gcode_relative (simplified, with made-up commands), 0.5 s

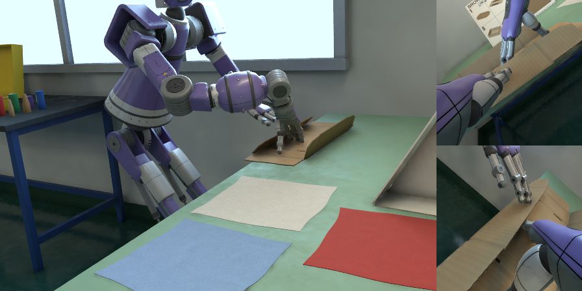R 546 -118 809, 4 -16 -99, -8 98 -16, 96, tips 15 -6 124, 24 142 99, 4 152 103, -14 134 107. L 403 19 806, 15 -2 -99, -98 9 -15, 29, tips 55 -104 74, 27 -144 97, 4 -152 103, -17 -142 101. Base. Camera 1123 -1445 1228, -51 82 -27, 86 51 -8

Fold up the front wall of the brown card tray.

T2 G91 G1 X-20.6 Y0.4 Z18.9 A0.0 B0.0 C0.0 S26.4
T2 M100 (middle) 0.8 -2.3 -0.9
